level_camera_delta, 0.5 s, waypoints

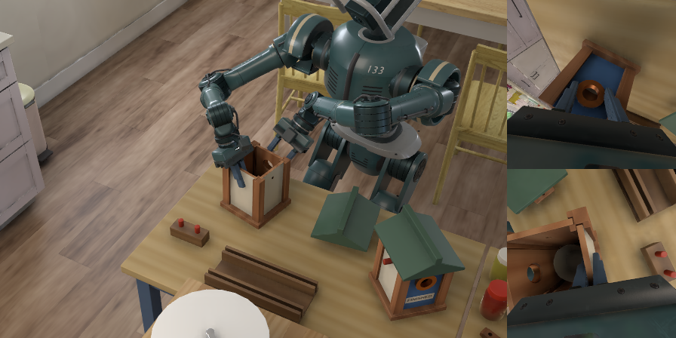R -12 1177 1348, 31 91 -27, -66 0 -75, 7. L 77 1182 1450, -58 77 -28, 72 32 -62, 48. Base. Camera 1304, 1 64 77, 100 -1 0

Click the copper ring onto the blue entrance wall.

R507500509500500500493 L493500491500500499490 B500500500
